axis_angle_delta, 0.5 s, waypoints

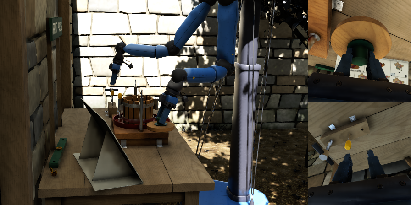R 644 -301 218, 23 -2 -97, 11 99 1, 36. L 417 408 162, 38 10 -92, -26 97 0, 33. Base. Camera 626 2206 642, -10 -97 -21, -100 9 2

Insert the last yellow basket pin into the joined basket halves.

right position: 0.3 -3.4 -0.5; rotation: -0.04 -0.12 -0.99 3.3
left position: 0.0 0.0 0.1; rotation: 0.66 -0.73 0.17 0.1; gripper: 0.0
base: 0.0 0.0 0.0
